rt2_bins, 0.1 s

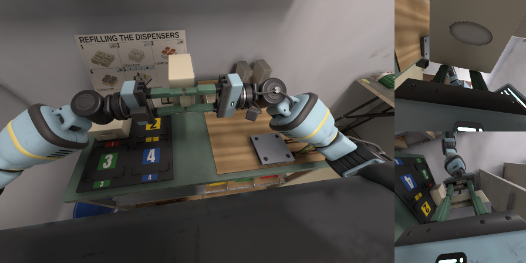R 450 -29 1067, 2 100 0, -1 0 100, 47. L 451 2 1066, -2 -100 0, 0 0 100, 46. Base. Head -8 55. Camera 184 -10 1303, 57 -8 -82, -14 -99 0

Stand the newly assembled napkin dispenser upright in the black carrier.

0 128 128 128 128 129 128 184 128 128 128 128 128 128 186 128 128 128 128 128
